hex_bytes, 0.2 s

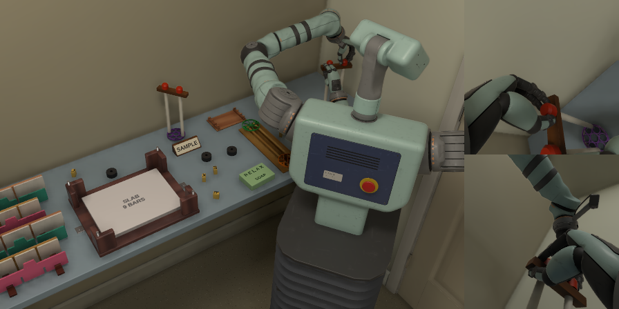R 346 1023 1656, -23 0 97, 0 -100 0, 2, tips 13 29 104, 13 48 106, 6 38 52. L 416 1000 1668, -1 100 0, -82 -1 -57, 16, tips 13 -25 104, 20 -55 105, 6 -54 104. Base. Camera 1221, 0 66 75, 100 0 0

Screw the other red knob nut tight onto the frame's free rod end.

800800800800800800FFF8008008008008008008008008007F48037FF7F07E7D45FB4800800800800800800800800800800800800
